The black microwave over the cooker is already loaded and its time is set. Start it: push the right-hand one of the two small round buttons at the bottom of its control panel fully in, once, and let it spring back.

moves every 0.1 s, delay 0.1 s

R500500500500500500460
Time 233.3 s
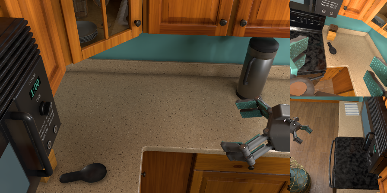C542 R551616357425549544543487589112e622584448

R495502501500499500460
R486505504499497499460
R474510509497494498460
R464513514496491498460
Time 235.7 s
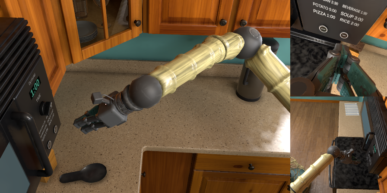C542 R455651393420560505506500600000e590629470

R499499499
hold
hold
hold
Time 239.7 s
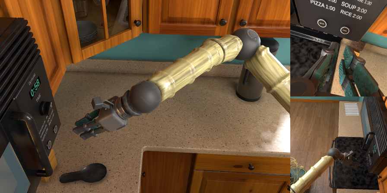C542 R457655394420559505506500600027e590631471

R535488497500500500540
R532489497500500500540
R525492498500500499540
R518494498500500499521
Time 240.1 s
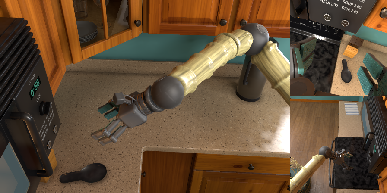C542 R471650393419559505506500600100e598629477

R509497499
R503499499
hold
hold
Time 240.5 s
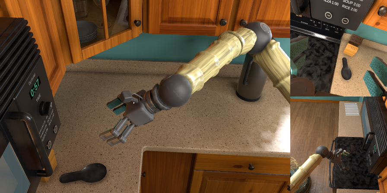C542 R475649393420559505506500600112e601628478

hold
hold
hold
hold
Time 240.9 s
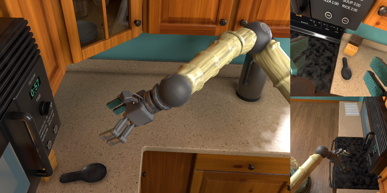C542 R475649393420559505506500600112e601628478

hold
hold
hold
hold
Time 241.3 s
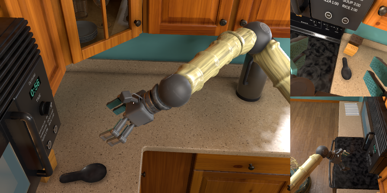C542 R475650393420559505506500600112e601628478

hold
hold
hold
hold
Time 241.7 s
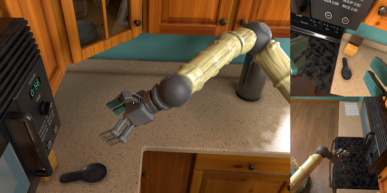C542 R475650393420559505506500600112e601628478

hold
hold
hold
hold
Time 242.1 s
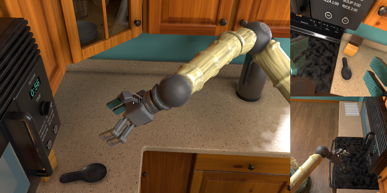C542 R475650393420559505506500600112e601628478

hold
hold
hold
hold
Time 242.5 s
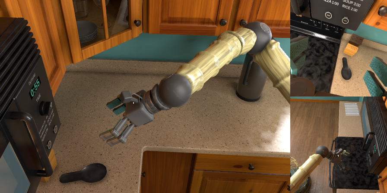C542 R475650393420559505506500600112e601628478

hold
hold
hold
hold
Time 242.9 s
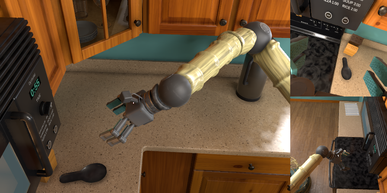C542 R475650393420559505506500600112e601628478

hold
hold
hold
hold
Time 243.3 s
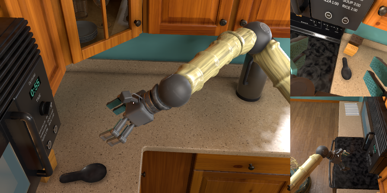C542 R475650393420559505506500600112e601628478

done
